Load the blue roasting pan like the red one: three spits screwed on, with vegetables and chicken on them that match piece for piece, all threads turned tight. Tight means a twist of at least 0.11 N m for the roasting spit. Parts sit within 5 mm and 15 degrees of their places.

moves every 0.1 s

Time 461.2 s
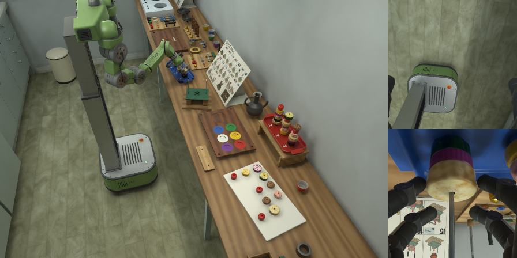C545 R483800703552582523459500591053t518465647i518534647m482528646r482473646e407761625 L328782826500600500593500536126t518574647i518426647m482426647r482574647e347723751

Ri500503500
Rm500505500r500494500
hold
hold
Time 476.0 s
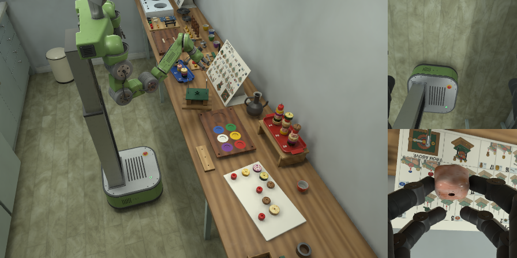C545 R513750639549582529449501586030t518477646i518522646m482516644r482485645e433743581 L339782790500600500593500537126t518574647i518426647m482426647r482574647e360723712

B496549499
B497546499
B497543500
B497539500
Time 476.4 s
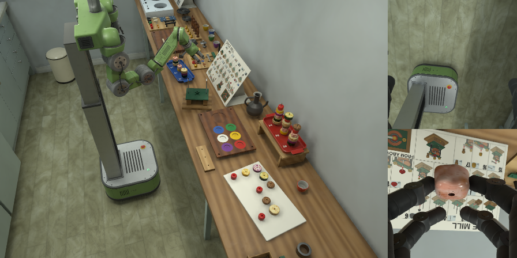C545 R507750658549582529449501586030t518477646i518522646m482516644r482485645e426743600 L333782808500600500593500537126t518574647i518426647m482426647r482574647e353723731

B497536500
B498532499
B498528499
B498524500
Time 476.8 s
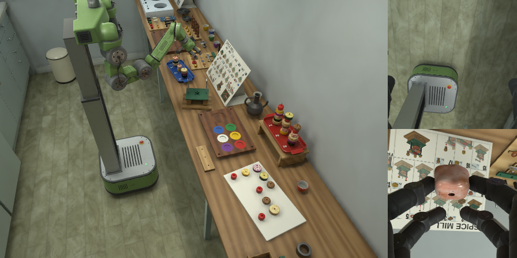C545 R502750669550582529449501586030t518477646i518522646m482516644r482485645e421743613 L329782820500600500593500537126t518574647i518426647m482426647r482574647e348723744

B499521500
B499517500
B499513500
B499508500
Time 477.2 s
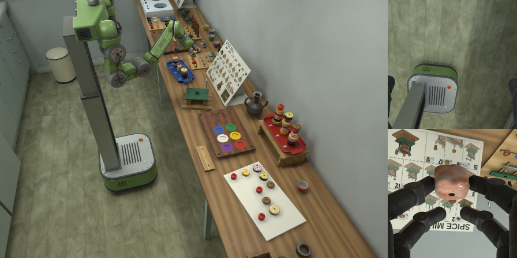C545 R500750677550582529449501586030t518477646i518522646m482516644r482485645e418743620 L326782828500600500593500537126t518574647i518426647m482426647r482574647e345723752

hold
hold
hold
hold
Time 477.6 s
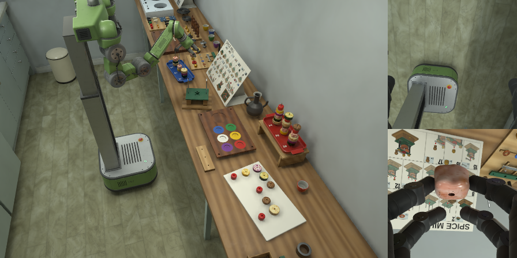C545 R500750676550582529449501586030t518477646i518522646m482516644r482485645e418743621 L326781827500600500593500537126t518574647i518426647m482426647r482574647e345723752

hold
Rt500505499i500493499
hold
hold
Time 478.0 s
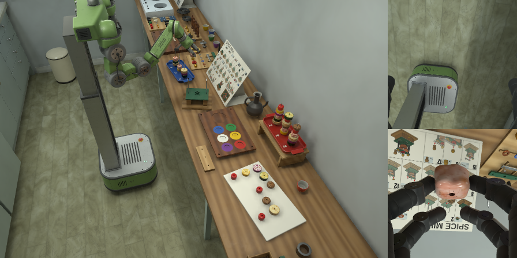C545 R499750677550582529449501586030t518477647i518523646m482516644r482485645e418743621 L326782828500600500593500537126t518574647i518426647m482426647r482574647e345723753

hold
R494506506500502500500
R488514516500503500500
R481523526500505500500
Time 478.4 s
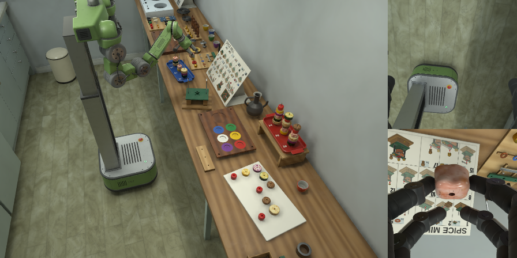C545 R497753680550582527451501587030t518477647i518523646m482516644r482485645e416744622 L326781827500600500593500537126t518574647i518426647m482426647r482574647e345723753

R475529534500507500500
R472529539500506499500
R473525538501504499500
R479517530501502500500
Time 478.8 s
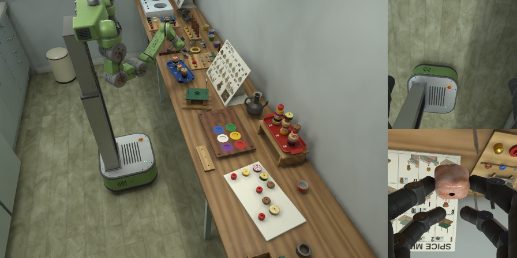C545 R486766698553582523459501591030t518477647i518523646m482516644r482485645e411748628 L326782828500600500593500537126t518574647i518426647m482426647r482574647e345723753

R485509520
R492503509
hold
hold
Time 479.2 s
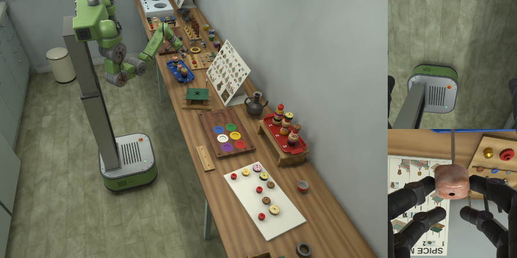C545 R483768702553582523459501591030t518477647i518523646m482516644r482485645e409749630 L326782828500600500593500537126t518574647i518426647m482426647r482574647e345723752

hold
R498505499
R498510499
R499513499
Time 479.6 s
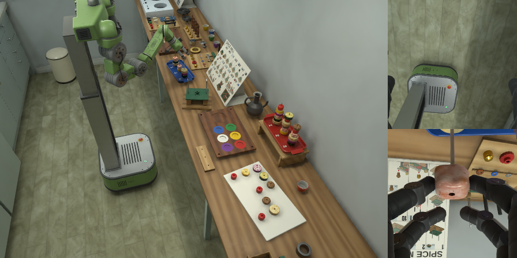C545 R483771702553582523459501591030t518477647i518523646m482516644r482485645e409750630 L326782828500600500593500537126t518574647i518426647m482426647r482574647e345723752

R499514498
R499520498
R499528498
R499537498
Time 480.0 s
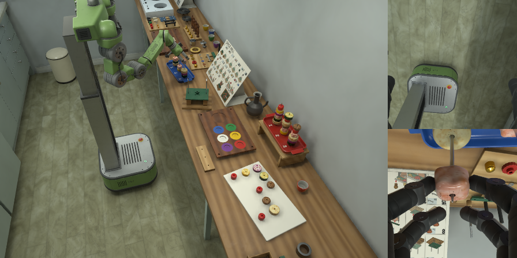C545 R483781702553582523459501591030t518477647i518523647m482516644r482485645e408753628 L326782828500600500593500537126t518574647i518426647m482426647r482574647e345723752

R499540498
R499531498
R499521498t500504499i500494498
R499510498t500501500i500498500
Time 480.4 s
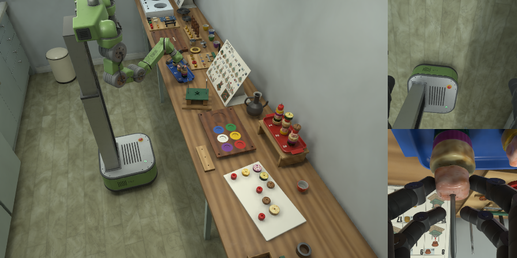C545 R483794702553582523459501591030t518477647i518523647m482516644r482485645e406758626 L326782828500600500593500537126t518574647i518426647m482426647r482574647e345723752

Rt500499500i500501500m500501500r500499500
Rt500498500i500501500m500502500r500498500
Rt500498500i500502500m500503500r500497500
Rt500497500i500502500m500503500r500497500
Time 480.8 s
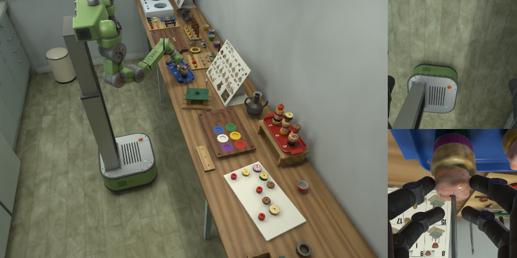C545 R483794702553582523459501591035t518475647i518526647m482518644r482483645e406758626 L326782828500600500593500537126t518574647i518426647m482426647r482574647e345723752

Rt500495500i500505500m500508501r500492501
Rt500496500i500503500m500509502r500491502
Rt500498500r500492502
Rm500505501r500495501
